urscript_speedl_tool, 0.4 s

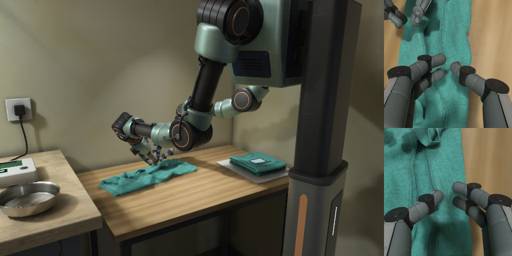R -143 458 1302, -50 79 -35, -71 -14 69, 11, tips 0 -15 145, 12 14 146, -12 13 147. L -154 434 1171, 35 78 52, 70 15 -70, 6, tips 0 12 145, 12 -11 146, -12 -11 146. Base. Camera 520, 0 24 97, 100 -1 0

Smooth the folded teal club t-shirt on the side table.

speedl(in_tool([-0.002, -0.020, -0.087, 0.04, -0.15, 0.03]), a=5) # right
rq_move(194) # right
set_thumb([0.000, -0.022, 0.000]) # right
set_index([0.000, 0.020, 0.002]) # right
set_middle([0.000, 0.022, -0.001]) # right
speedl(in_tool([-0.031, -0.049, -0.085, -0.05, -0.23, -0.05]), a=5) # left
rq_move(243) # left
set_thumb([0.000, 0.000, 0.000]) # left
set_index([0.000, 0.000, 0.000]) # left
set_middle([0.000, 0.000, 0.000]) # left
set_base([0.000, 0.000, 0.000])
